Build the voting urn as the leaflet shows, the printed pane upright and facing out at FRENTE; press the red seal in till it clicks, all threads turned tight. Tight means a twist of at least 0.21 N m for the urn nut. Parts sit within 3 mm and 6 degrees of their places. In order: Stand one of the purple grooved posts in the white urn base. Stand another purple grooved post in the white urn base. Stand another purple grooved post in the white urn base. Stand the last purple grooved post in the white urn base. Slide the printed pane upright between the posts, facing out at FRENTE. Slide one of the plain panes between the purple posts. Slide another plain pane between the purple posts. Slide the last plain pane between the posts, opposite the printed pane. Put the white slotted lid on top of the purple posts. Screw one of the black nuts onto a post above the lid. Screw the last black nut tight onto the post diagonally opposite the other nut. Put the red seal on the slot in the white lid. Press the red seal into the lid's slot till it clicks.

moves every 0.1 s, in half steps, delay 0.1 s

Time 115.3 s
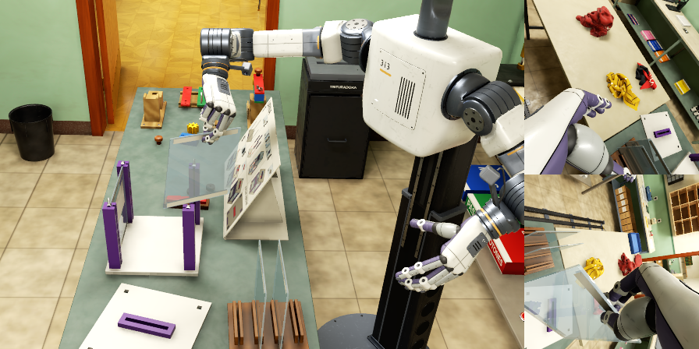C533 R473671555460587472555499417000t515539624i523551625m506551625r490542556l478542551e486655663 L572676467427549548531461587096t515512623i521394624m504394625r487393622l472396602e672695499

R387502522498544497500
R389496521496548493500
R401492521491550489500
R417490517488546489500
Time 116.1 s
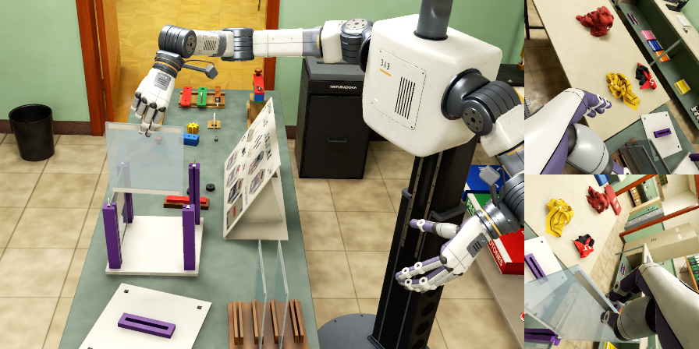C533 R436672563458590490504491401000t515539624i523551625m506551625r490542556l478542551e486655662 L572676467427549548531461587096t515512623i521394624m504394625r487393622l472396602e672695499

hold
hold
hold
Rt509547468i492473484l502496503
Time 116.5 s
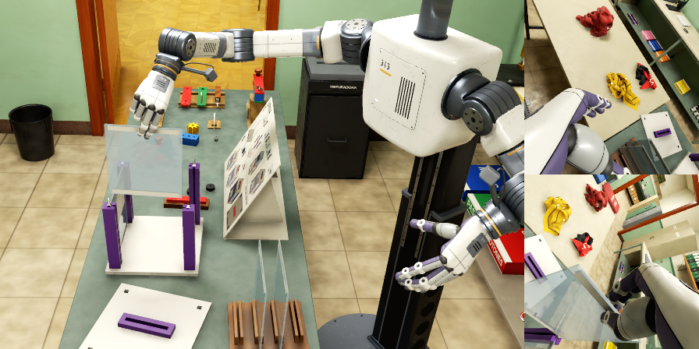C533 R436673563458590489502490401000t515539624i523551625m506551625r490542556l478542551e486656663 L572676467427549548531461587096t515512623i521394624m504394625r487393622l472396602e672695499

hold
hold
hold
hold
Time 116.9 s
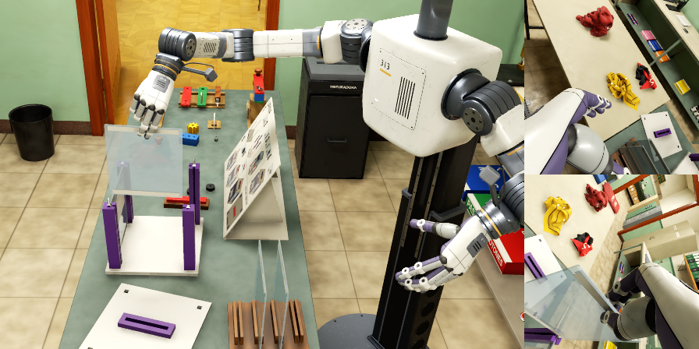C533 R436673563458590490502490401000t515539624i524551625m506551625r490543556l479538554e486656663 L572676467427549548531461587096t515512623i521394624m504394625r487393622l472396602e672695499

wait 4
R501500497499500498500
R501504494499498496500
R501512494499498496500
R502522496498498497500
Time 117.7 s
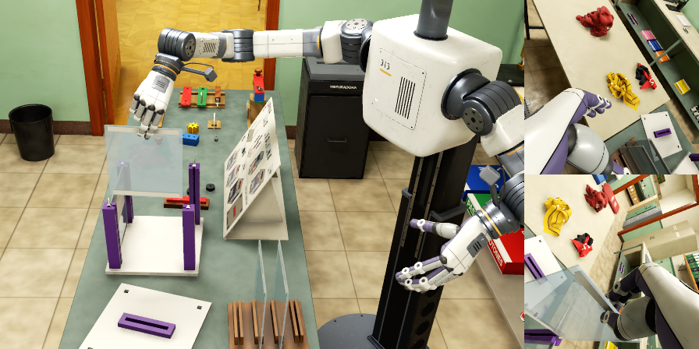C533 R436674563458590489502489401000t515539624i524551625m506551625r490543556l480538554e486656662 L572676467427549548531461587096t515512623i521394624m504394625r487393622l472396602e672695499

R503526498
R502524499e503504508
R501514502
hold
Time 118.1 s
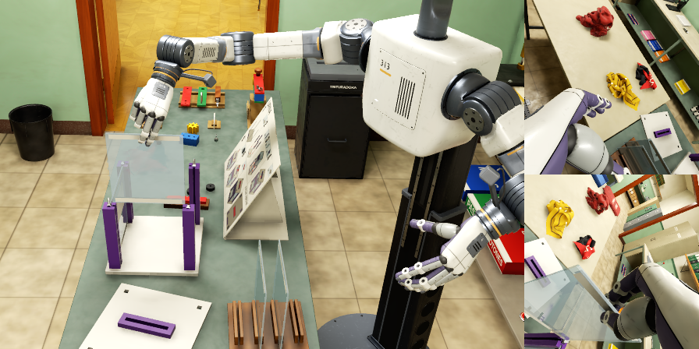C533 R436678562460591488503488401000t515539624i524551625m506551625r490543556l480538554e487658663 L572676467427549548531461587096t515512623i521394624m504394625r487393622l472396602e672695499

hold
hold
R500502500502498499500
R500506500
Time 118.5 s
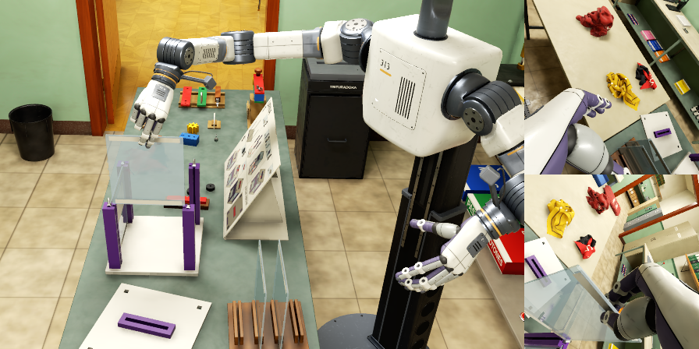C533 R436679562460591488503488401000t515539624i524551625m506551625r490543556l480538554e487658663 L572676467427549548531461587096t515512623i521394624m504394625r487393622l472396602e672695499

R502508499
R502510499
R502512499
R500514500
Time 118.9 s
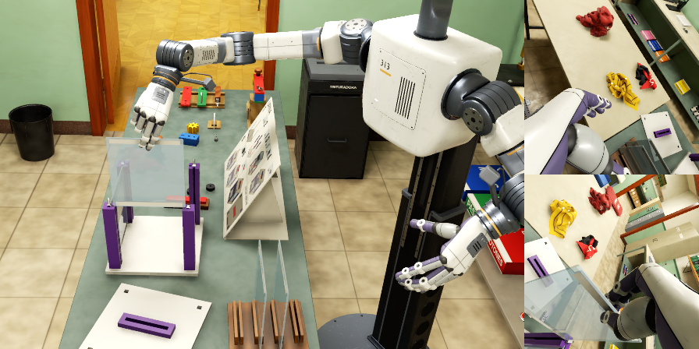C533 R436681562461591488504489401000t515539624i524551625m506551625r490543556l480538554e487658663 L572676467427549548531461587096t515512623i521394624m504394625r487393622l472396602e672695499

R500516500
R500516500
hold
R501504502501500502500
